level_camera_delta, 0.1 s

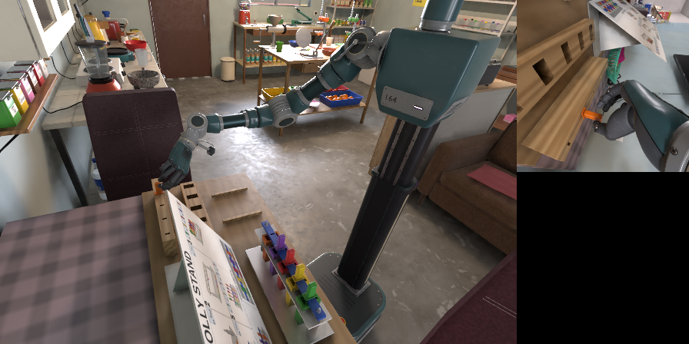R -278 549 691, -73 60 -32, 40 0 -92, 24, tips 15 27 124, 23 66 126, 7 67 125, -10 40 66, -21 39 59. Camera 673, 3 58 82, 100 -6 0

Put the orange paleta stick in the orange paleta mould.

R490509495500500500499t500500500i500500500m500500500r500500501l501500500
